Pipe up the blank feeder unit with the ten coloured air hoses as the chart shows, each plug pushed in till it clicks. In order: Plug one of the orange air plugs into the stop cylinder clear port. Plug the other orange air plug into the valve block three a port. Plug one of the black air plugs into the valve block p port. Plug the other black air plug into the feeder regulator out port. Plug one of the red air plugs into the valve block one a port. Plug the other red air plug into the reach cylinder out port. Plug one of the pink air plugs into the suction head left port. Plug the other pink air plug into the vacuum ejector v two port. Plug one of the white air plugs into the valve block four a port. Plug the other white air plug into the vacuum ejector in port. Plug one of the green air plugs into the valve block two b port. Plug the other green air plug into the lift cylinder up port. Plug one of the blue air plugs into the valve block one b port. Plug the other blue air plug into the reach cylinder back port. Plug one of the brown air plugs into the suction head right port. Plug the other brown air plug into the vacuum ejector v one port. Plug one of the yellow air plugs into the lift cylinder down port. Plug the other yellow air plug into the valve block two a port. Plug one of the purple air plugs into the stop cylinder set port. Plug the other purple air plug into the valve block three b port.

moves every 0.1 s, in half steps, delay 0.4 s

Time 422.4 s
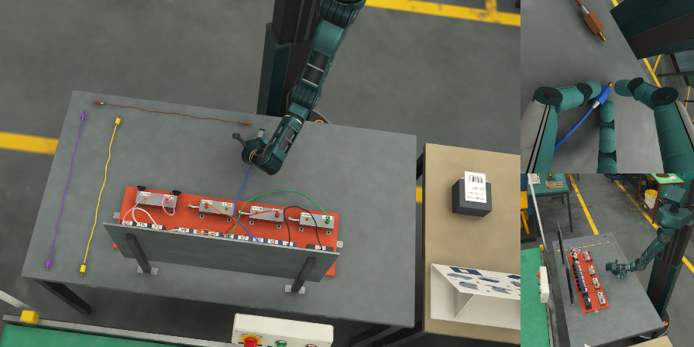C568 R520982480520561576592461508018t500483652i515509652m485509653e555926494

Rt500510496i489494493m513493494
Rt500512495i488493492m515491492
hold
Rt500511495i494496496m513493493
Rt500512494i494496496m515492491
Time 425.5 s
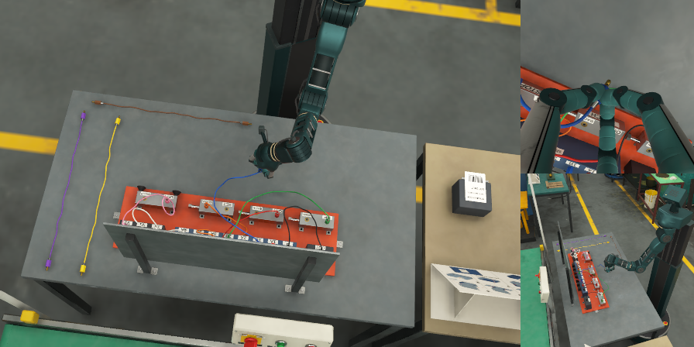C568 R521953437486599504596515476000t500488651i499500646m489506652e562925489

R500492450472514521500
R500498447472516521500
R501508445472516521500
R500528447471514518500
R499546456471512518500
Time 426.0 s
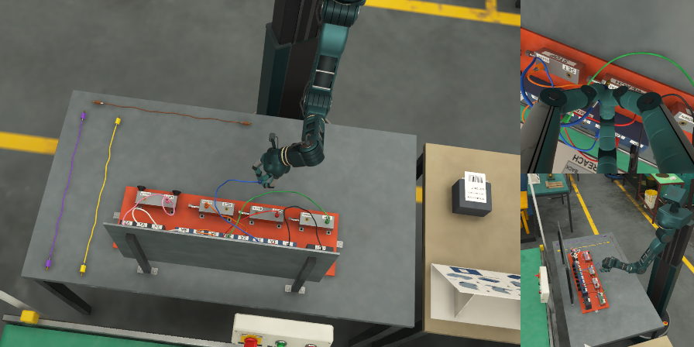C568 R521949424467593482588524459000t500488651i499500646m489506652e566924487

R499558470477510517500t500517491i489494491m522487484
R499564481484508512500t500519489i486492488m524486481
R500554488490506506500t500521487i484491486m527484478
R499540493t500522487i483490485m528483477
R499522497t500523486i482490484
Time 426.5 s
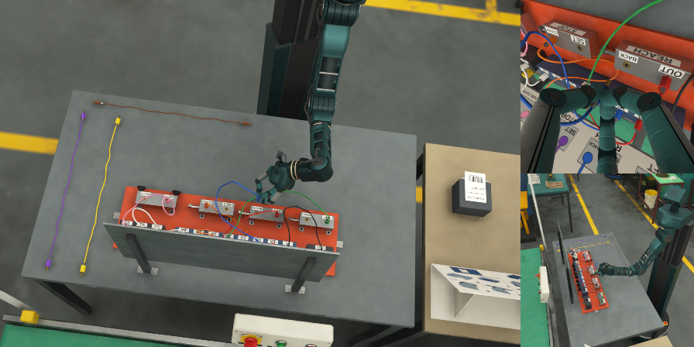C568 R520956410447578466577526442000t500488651i499500646m489506652e569923485

Rt500518490i488493490m523487483
Rt500516491i490494492m521488485
hold
hold
R500502500498496499500
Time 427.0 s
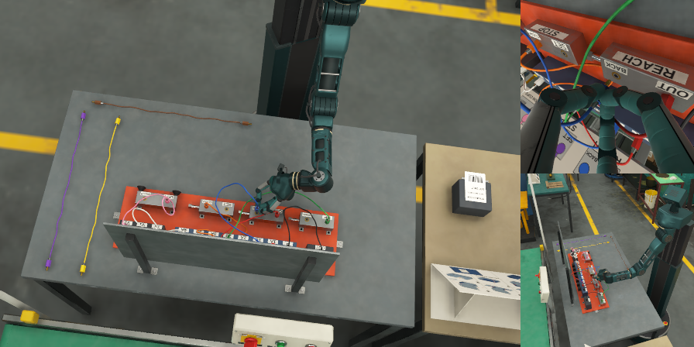C568 R520966408443574464573526437000t500488651i499500646m489506652e569923483

R501506498495494497500
R501506498496494495500
R500506500497496496500
R500506500497498498500
R501508498
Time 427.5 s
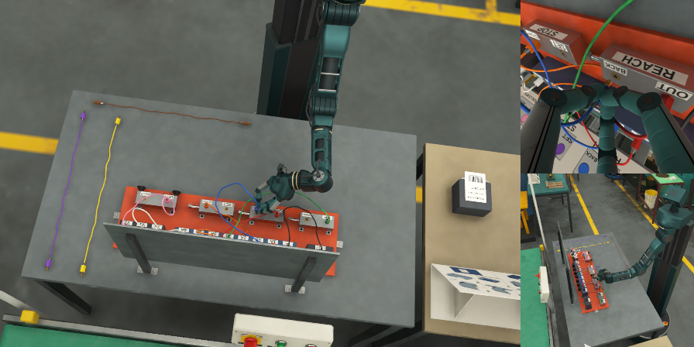C568 R520967408444574462575525438000t500488651i499500646m489506652e569923485

R501508498
R500508500
R500506500
R500504500
R500502500t500517491i489493491m522487484
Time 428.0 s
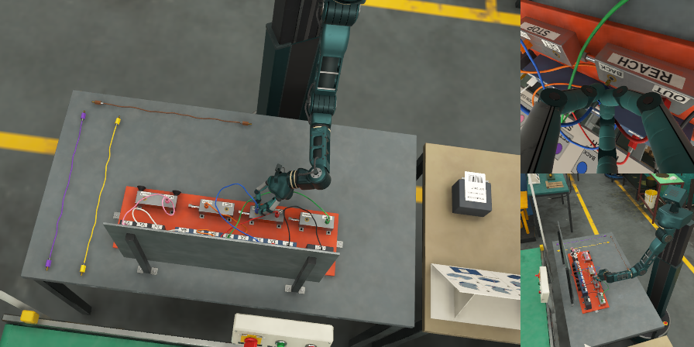C568 R520969407447574458577521440000t500488651i499500646m489506652e569924486

Rt500516491i490494492m521488485
R500502500
hold
hold
R500506500
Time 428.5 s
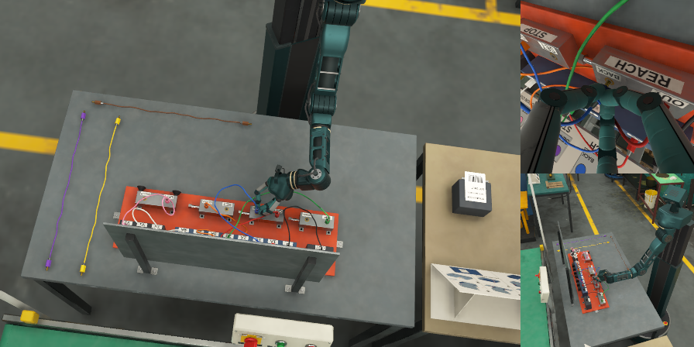C568 R520970407447574458577521440000t500488651i499500646m489506652e569924486

R500508500
R500510500t500517491i489493491m522487484
R498512499t500519489i486492488m525485481
R498512499t500522487i484491486m528484478
Rt500523486i482490484m529483476
R500504500
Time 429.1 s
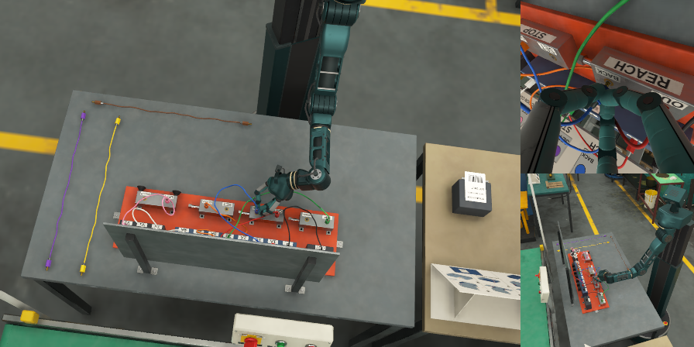C568 R520970407446573458577521439000t500488651i499500646m489506652e569924486

R500500500
hold
R500500500t500520488i485491488m526485480
Rt500517491i489494491m522487484
Rt500516491i490494492m521488485
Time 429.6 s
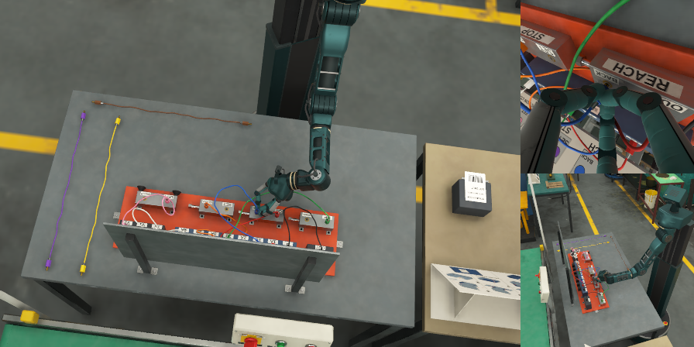C568 R520971407447573458577521439000t500488651i499499646m489506652e569924486

Rt500516492i490494493m521488486
R500500500t500510494i497498497m515492490
Rt500499499i509505503m503498497
Rt500492501i518510506m494504500
Rt500491502i518510507m492504501
